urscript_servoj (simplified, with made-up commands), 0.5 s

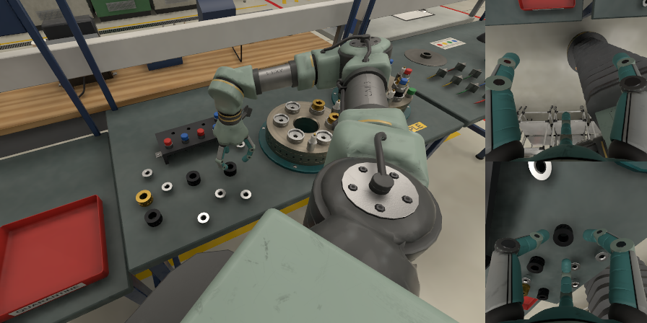R joints 86 77 -100 115 -125 93 36, 382 -424 60, 0 0 -100, -91 42 0, 60, tips 0 -38 147, 33 19 147, -32 19 146. L joints 117 34 -78 117 -103 128 -47, 356 127 364, 0 0 -100, 0 -100 0, 142, tips 0 82 147, 71 -41 147, -71 -41 147. Torso joints 418. Base. Head -53 49. Camera 73 -64 583, 39 -53 -75, -80 -60 0
right: servoj([1.4954, 1.3521, -1.7459, 2.0078, -2.1801, 1.6159, 0.6208])
right: rq_move(148)
right: set_thumb([0.000, -0.038, 0.147])
right: set_index([0.033, 0.019, 0.147])
right: set_middle([-0.032, 0.019, 0.146])
left: servoj([2.0438, 0.5907, -1.3625, 2.0403, -1.7959, 2.2388, -0.8141])
left: rq_move(0)
left: set_thumb([0.000, 0.082, 0.147])
left: set_index([0.071, -0.041, 0.147])
left: set_middle([-0.071, -0.041, 0.147])
set_torso([0.418])
set_base([0.000, 0.000, 0.0000])
set_head([-0.9255, 0.8490])

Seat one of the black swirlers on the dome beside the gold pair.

right: servoj([1.4561, 1.3215, -1.7505, 1.9913, -2.1874, 1.5710, 0.6647])
right: rq_move(147)
right: set_middle([-0.033, 0.019, 0.146])
set_base([0.000, 0.000, -0.0002])
